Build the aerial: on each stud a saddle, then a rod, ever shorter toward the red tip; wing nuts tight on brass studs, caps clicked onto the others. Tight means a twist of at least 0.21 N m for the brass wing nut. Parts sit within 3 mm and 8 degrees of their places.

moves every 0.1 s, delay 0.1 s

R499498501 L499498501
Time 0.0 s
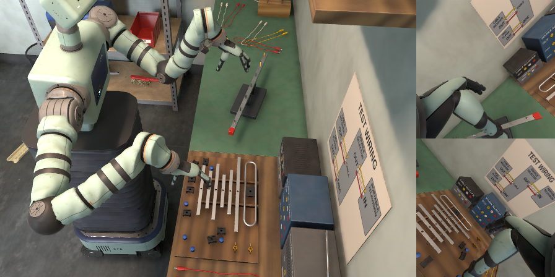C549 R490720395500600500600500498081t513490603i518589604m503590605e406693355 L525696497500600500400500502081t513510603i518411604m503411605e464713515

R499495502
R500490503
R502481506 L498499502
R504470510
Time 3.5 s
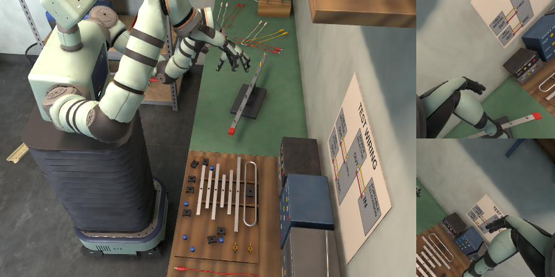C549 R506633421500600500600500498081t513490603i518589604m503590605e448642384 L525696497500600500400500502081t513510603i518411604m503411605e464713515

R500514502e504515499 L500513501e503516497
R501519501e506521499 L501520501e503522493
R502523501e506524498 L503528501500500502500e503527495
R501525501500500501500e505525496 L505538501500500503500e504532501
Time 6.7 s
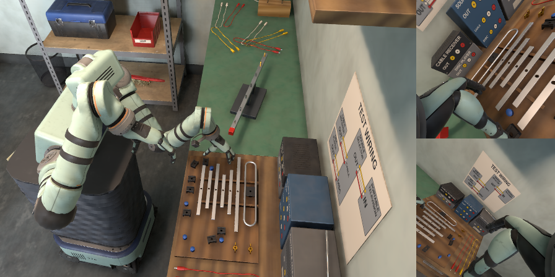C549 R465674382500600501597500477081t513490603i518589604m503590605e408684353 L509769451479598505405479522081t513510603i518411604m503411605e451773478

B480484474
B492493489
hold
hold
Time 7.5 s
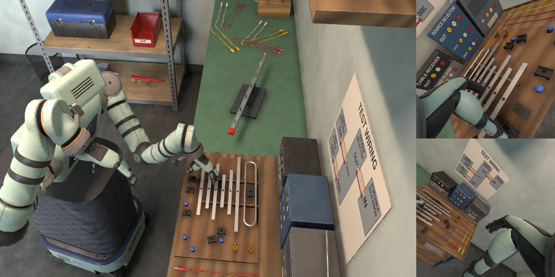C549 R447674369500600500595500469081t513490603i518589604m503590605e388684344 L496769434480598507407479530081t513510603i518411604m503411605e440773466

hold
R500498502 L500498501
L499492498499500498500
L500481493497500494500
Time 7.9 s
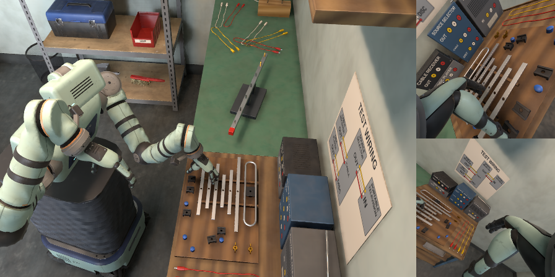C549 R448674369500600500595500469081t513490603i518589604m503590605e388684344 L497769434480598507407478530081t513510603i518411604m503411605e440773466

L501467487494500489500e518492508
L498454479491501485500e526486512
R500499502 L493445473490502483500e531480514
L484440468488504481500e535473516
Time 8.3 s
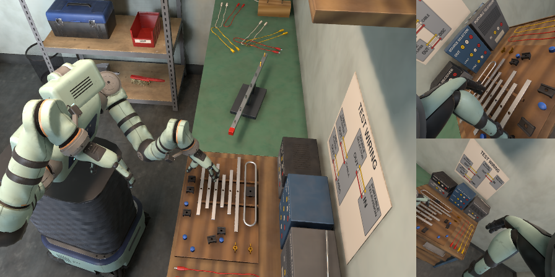C549 R447673369500600500595500469081t513490603i518589604m503590605e388684344 L497756428495600499405496531081t513510603i518411604m503411605e446769467

L474443466488507481500e538467519
L465454468491508483500e539460523
L461471473494508487500e538453527
L463491482497507491500e535447532
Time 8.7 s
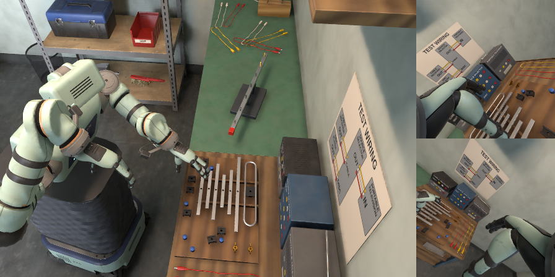C549 R447674369500600500595500469081t513490603i518589604m503590605e388684344 L488733412522596483411527537081t513510603i518411604m503411605e461755474

L470509494501504497500e530443535
L481524510504499503500e523441537
L495535527506492507500e516442541
L508539543507484511500e508444541
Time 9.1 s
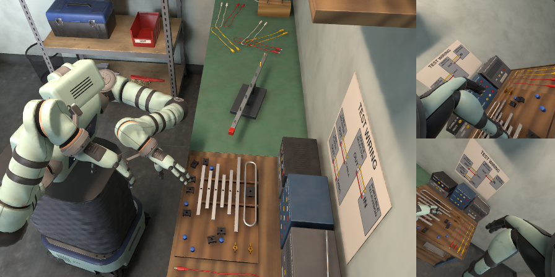C549 R447674369500600500595500469081t513490603i518589604m503590605e388684344 L476736409530594483416534541081t513510603i518411604m503410605e474730488

L516536556506477513500e502448542
L520531565504472513500e497453543
L519525567502470513500e494462541
L515518564500470512500e492470536
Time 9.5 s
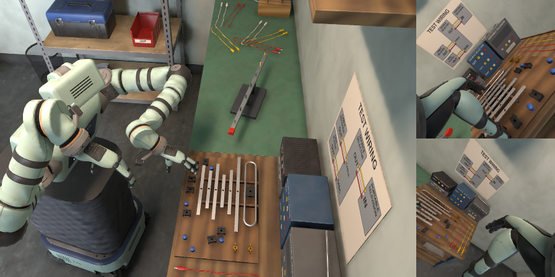C549 R447674369500600500595500469081t513490603i518589604m503590605e388684344 L482753431517599498402517514081t513510603i518411604m503410605e476707506

L510513557499472510500e490476530
L506508546499476507500e491482522
L502505532500482505500e494488516
L501502518500490503500e497496506
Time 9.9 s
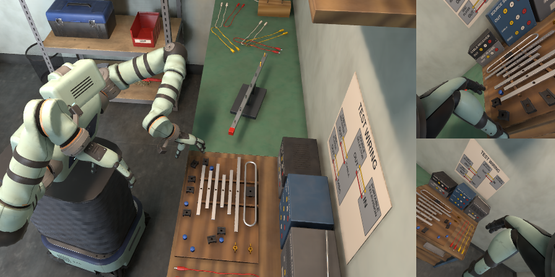C549 R447674370500600500595500469081t513490603i518589604m503590605e388684344 L486760456503600500404503473081t513510603i518411604m503410605e472695521

L500500508
L500499502501499501500
L499499501
L499498501500500500500
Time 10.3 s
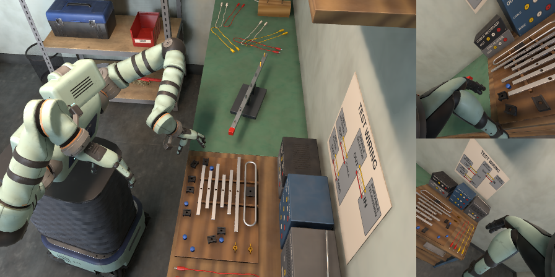C549 R447674369500600500595500469081t513490603i518589604m503590605e388684344 L487761460500600500406500465081t513510603i518411604m503410605e471694523

Lt500498501i500502501m500503500
L499499501500498500500t500492501i500508501m500508500
L499499500500495500500t500489501i500511501m500512500
L499498500500491500500t500487500i500512500m500512500
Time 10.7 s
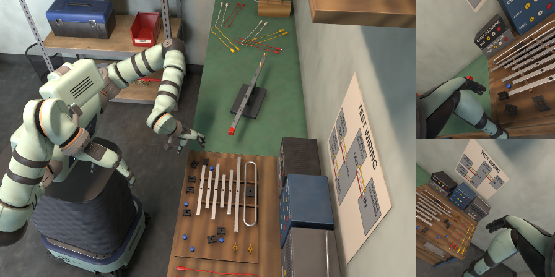C549 R447674370500600500595500469081t513490603i518589604m503590605e388684344 L487761461500600500407500463081t513507604i518415605m503414605e471694523

L498498501500487500500t500489500i500511500m500512500e495487485
L498499500500485500500t500488500i500511500m500512500e486472476
L498500500500484500500t500495500i500502500m500501500e478463468
L499502501500483499500t501484498i500508499m500504499e476467464
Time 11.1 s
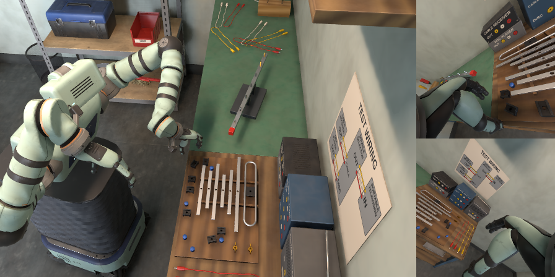C549 R447674370500600500595500469081t513490603i518589604m503590605e388684344 L486761460499600500417499445047t513491605i518431606m504431605e464682512

L499505501500483499500t500497500i500504500m500505500e477475463
L499508501500483500500t500498500i500504500m500505500e480484463
L500510501500483500500t500498500i500503500m500501500e483491464
L499510501500484500500t501485497i500510498m500503499e486497467
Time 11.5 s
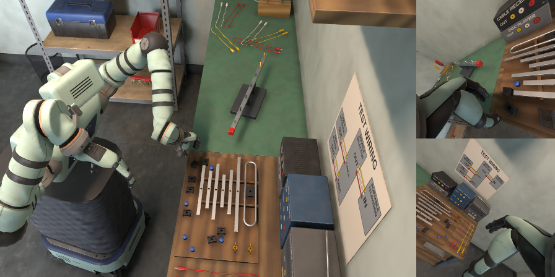C549 R447674369500600500595500469081t513490603i518589604m503590605e388684344 L486764460500600500432500427037t513484604i518435605m504435605e457674500

L499510501500486500500t499501500i500499500m500501500e490501472
L499508501500490499500t499506501i500497501e494503479
L499506501500494499500i500495501e498504486
L499504502e501504494
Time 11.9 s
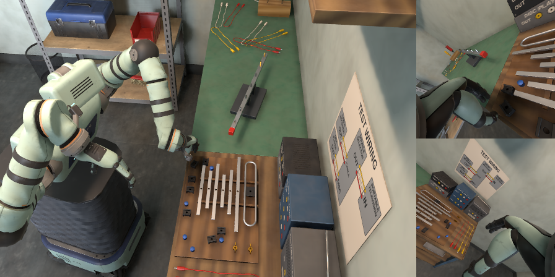C549 R447674369500600500595500469081t513490603i518589604m503590605e388684344 L486769460501600500448500414033t513482604i518437605m504436605e451673488

Le502503498
hold
hold
hold
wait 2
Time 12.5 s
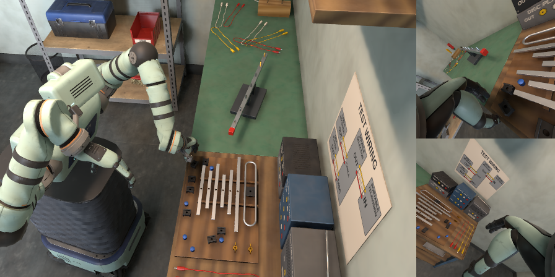C549 R447674369500600500595500469081t513490603i518589604m503590605e388684344 L486770460501600500450500413037t512485605i518436605m504436605e451673487

L498498501
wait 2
L499498502
hold
L500499501
L504502499
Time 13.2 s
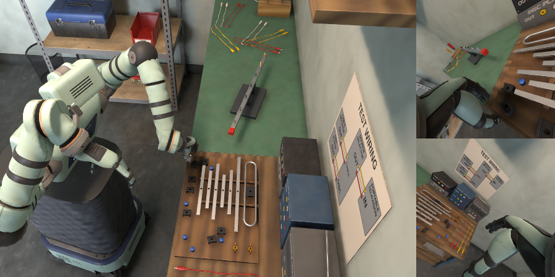C549 R447674369500600500595500469081t513490603i518589604m503590605e388684344 L486770461501600500450500413037t512485605i518436605m504436605e451673487

L508506497500501501500
L508511497
L506515499
L503517500
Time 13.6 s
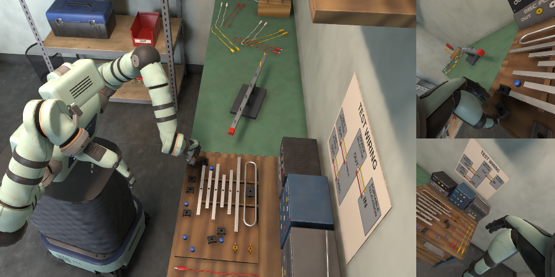C549 R447674369500600500595500469081t513490603i518589604m503590605e388684344 L489773459499600500450500414037t512485605i518436605m504436605e453676486

L500517501
L499512501
L499507501
hold
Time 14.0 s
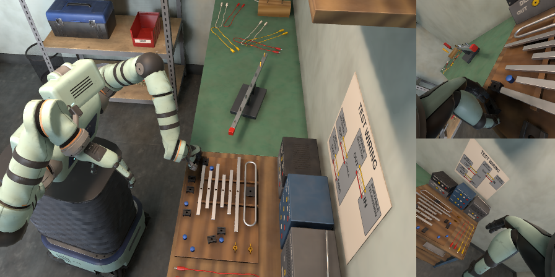C549 R447674369500600500595500469081t513490603i518589604m503590605e388684344 L490781459500600500450500414037t512485605i518436605m504436605e455681483

hold
Lt500496500i500503500m500502500
L499499501t500493500i500505500m500505500
Li500506500
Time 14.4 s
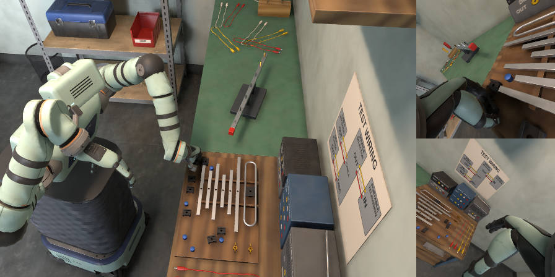C549 R447674369500600500595500469081t513490603i518589604m503590605e388684344 L490782459500600500450500414034t512484605i518437605m504437605e456681482

Lt500495500i500506500m500505500
L500499501t500495500i500506500m500505500
Lt500500499i500501500m500505500
L499499501t501494499i500504499m500500499
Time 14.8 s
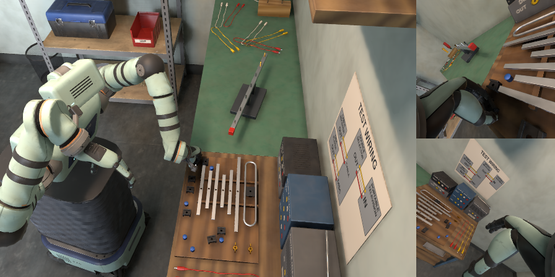C549 R447674369500600500595500469081t513490603i518589604m503590605e388684344 L490782459500600500450500414025t512480605i518443606m504442605e456682482

Lt502485496i500509497m500502499
Lt502477493i499514496m500504498
Lt502477492i499514495m500506498
Lt502478493i499515495m500507498
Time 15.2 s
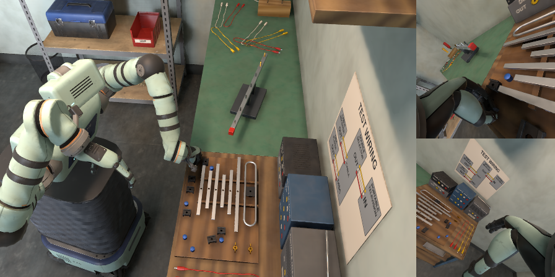C549 R447674369500600500595500469081t513490603i518589604m503590605e388684344 L490782459500600500450500414023t512478604i518443605m504442605e456682482

hold
hold
hold
L500495502
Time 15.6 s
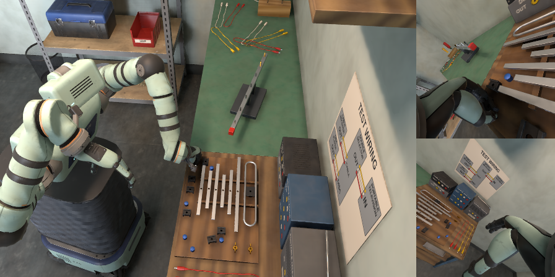C549 R447674369500600500595500469081t513490603i518589604m503590605e388684344 L490782459500600500450500414023t512478604i517443605m503442605e456682482

L502491504500501500500
L506485512500505500500
L511480521500509500500
L517478530500512500500e511492546
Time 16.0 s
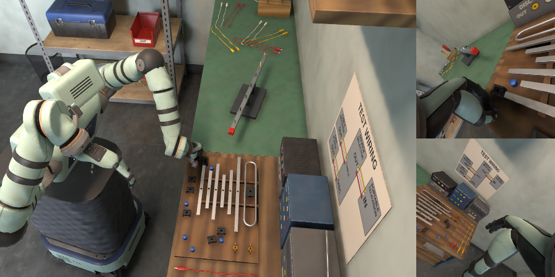C549 R447674369500600500595500469081t513490603i518589604m503590605e388684344 L492777462500600500445500417023t512478604i517443605m503442605e455679486

L522478536500515500500e519501565
L524479539500516500500e518508574
L525478540500516500500e513516576
L524478540500516499500e507523575
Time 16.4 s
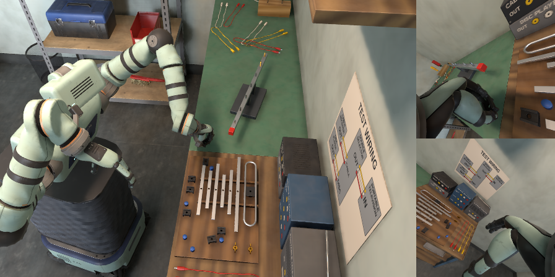C549 R448674370500600500595500469081t513490603i518589604m503590605e388684344 L502768477499600500427499431023t512478604i517443605m503442605e461677512

L524478540500516499500e500527571
L524478541501517499500e492524561
L524479541501517499500
L525482540500516499500
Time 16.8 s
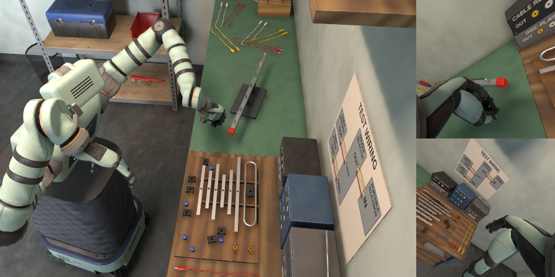C549 R447674370500600500595500469081t513490603i518589604m503590605e388684344 L513759495500600500412500452023t512478604i517443605m503442605e461687544

L525486540500517499500
L525491541500517499500
L525496541500517499500
L525498541500517499500
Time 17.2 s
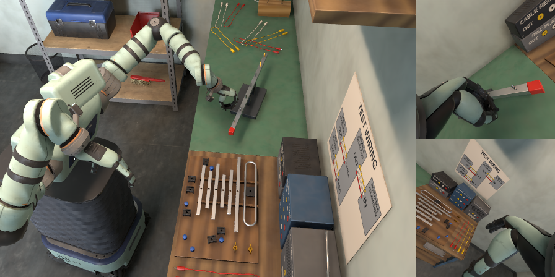C549 R447674370500600500595500469081t513490603i518589604m503590605e388684344 L525754513500600500403500476023t512478604i517443605m503442605e453695561

L524499540500517499500
L524498540500518499500
L524498540501518499500
L525498540501517499500e505504498
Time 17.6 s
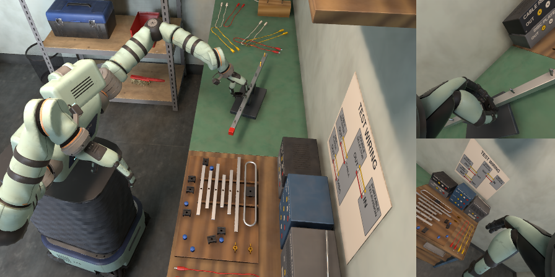C549 R447674370500600500595500469081t513490603i518589604m503590605e388684344 L536754530500600499400500502023t512478604i517443605m503442605e448701569

L525499539500517499500e511504493
L523498537500516499500
L520498534501515499500
L515500524501511499500
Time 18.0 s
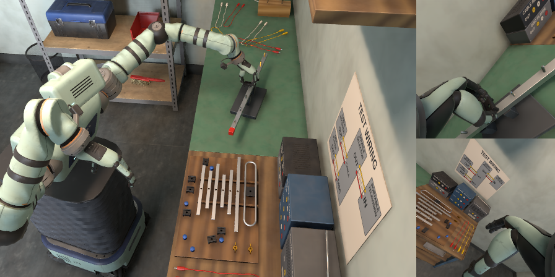C549 R447674370500600500595500469081t513490603i518589604m503590605e388684344 L547754547500600499404501527023t512478604i517443605m503442605e452704568

L508502514500507499500
L503500506
hold
hold
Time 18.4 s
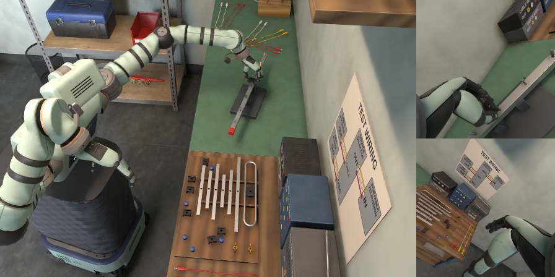C549 R448674370500600500595500469081t513490603i518589604m503590605e388684344 L551755553501600499406501535023t512478604i517443605m503442605e456708564

hold
hold
hold
L498497499
L498497498
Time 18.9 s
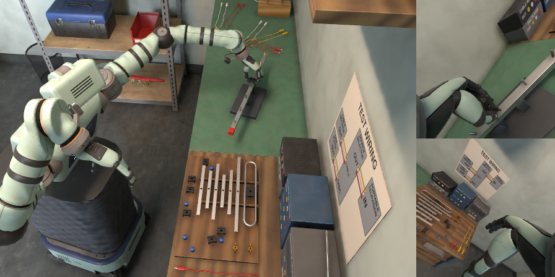C549 R448674370500600500595500469081t513490603i518589604m503590605e388684344 L551755553501600499406501535023t512478604i517443605m503442605e456708564

hold
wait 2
L498499499
L498501499
L498503499501500500500
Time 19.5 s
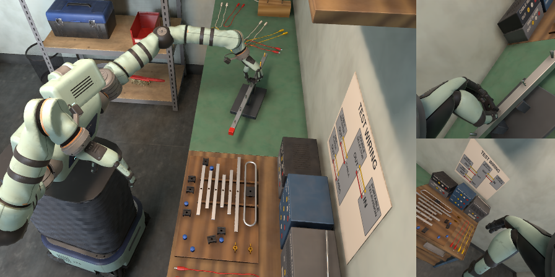C549 R448674370500600500595500469081t513490603i518589604m503590605e388684344 L551755553501600499406501535023t512478604i517443605m503442605e456707564

L499504499
L499504499501500499500
L498503499
L498502499
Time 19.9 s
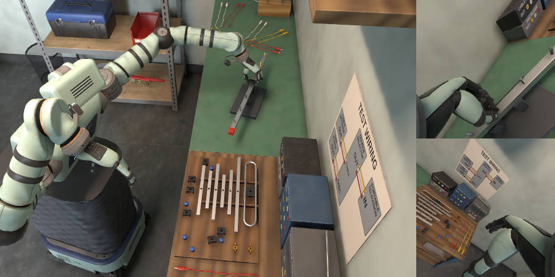C549 R448674370500600500595500469081t513490603i518589604m503590605e388684344 L551758553502600500406501535023t512478604i517443605m503442605e456708565

L498501500
L498502499
L499503499
L499503500
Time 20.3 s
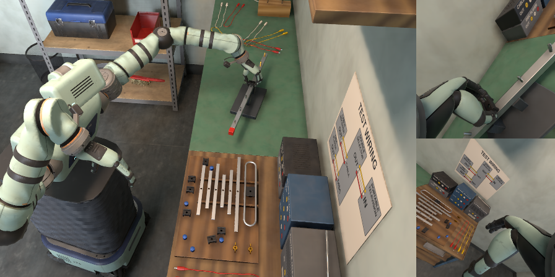C549 R447674370500600500595500469081t513490603i518589604m503590605e388684344 L551760552502600500406502535023t512478604i517443605m503442605e456708565

L498502500
L498502499
L498503499
L499503499
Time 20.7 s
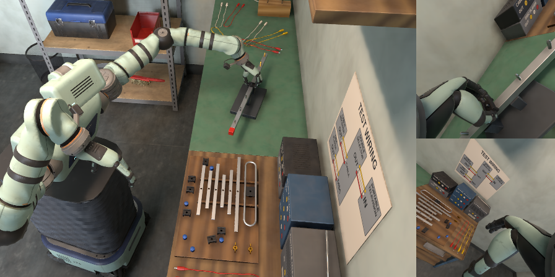C549 R448674370500600500595500469081t513490603i518589604m503590605e388684344 L551762552502600500406502535023t512478604i517443605m503442605e456709565

L499502500
L498502500
hold
hold
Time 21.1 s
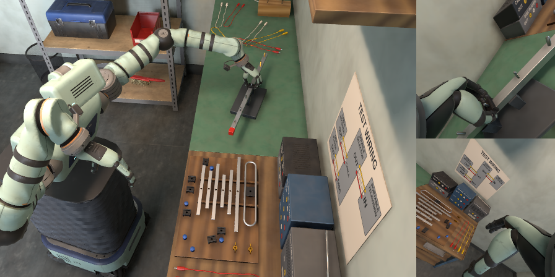C549 R448674370500600500595500469081t513490603i518589604m503590605e388684344 L551764552502600500406502535023t512478604i517443605m503442605e456710565

Lt501479493m500507497
hold
Lt501481494i500513496m500506498
Lt501491498i500506499m500503499
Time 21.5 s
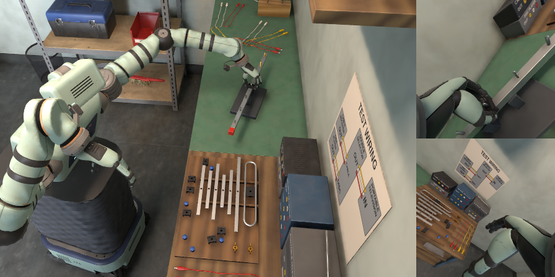C549 R447674370500600500595500469081t513490603i518589604m503590605e388684344 L551764552502600500406502535023t512478604i517443605m503442605e456710565

Lt501500500i500499500m500500501
Lt501501500m500499500
L499498499t500501500i500498500m500498500
Lt500502500i500498500m500498500
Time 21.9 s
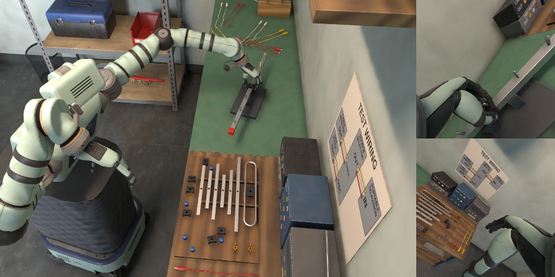C549 R447674370500600500595500469081t513490603i518589604m503590605e388684344 L551764552502600500406502535026t512480605i517442605m503441605e456710565

Lt500504500i500496500m500496500
Lt500505500i500496500
hold
hold
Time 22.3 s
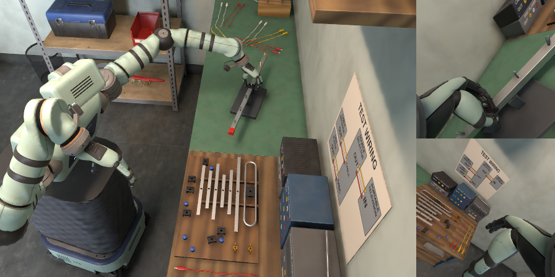C549 R448674370500600500595500469081t513490603i518589604m503590605e388684344 L551764552502600500406502535033t512483605i517438606m503438605e456710565

hold
Lt501500500
hold
L498494498
L496489496500499500500m501499500
L492484487
